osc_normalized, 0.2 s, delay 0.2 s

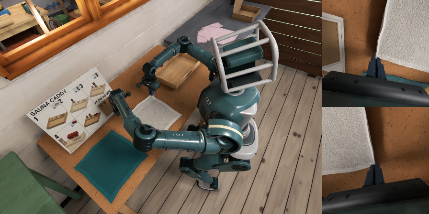R 472 -106 57, 4 -2 -100, 92 -38 5, 3. L 569 120 57, 6 -2 -100, -92 39 -6, 3. Base. Camera 161 598 883, 21 -58 -79, -96 -27 -5

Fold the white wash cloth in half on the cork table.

[-0.053, 0.028, 0.054, 0.000, -0.021, 0.000, 0.91, -0.055, 0.027, 0.051, -0.005, -0.008, 0.000, 0.97, 0.000, 0.000, 0.000]
